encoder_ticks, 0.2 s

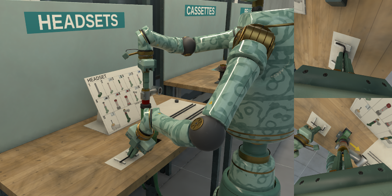R joints 83 -5 -71 71 119 -131 -98, 472 71 1059, 0 1 -100, 60 -80 -1, 8. L joints 24 49 -48 106 47 -65 142, 464 256 819, 49 -13 -86, -83 23 -51, 4. Torso joints 380. Base. Camera 55 1083 1349, 36 -88 -30, -93 -37 -1
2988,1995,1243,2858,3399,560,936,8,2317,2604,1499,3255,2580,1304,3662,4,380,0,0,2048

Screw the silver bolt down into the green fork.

3024,2009,1189,2860,3416,630,1214,0,2318,2602,1498,3253,2580,1302,3662,0,380,0,0,2048
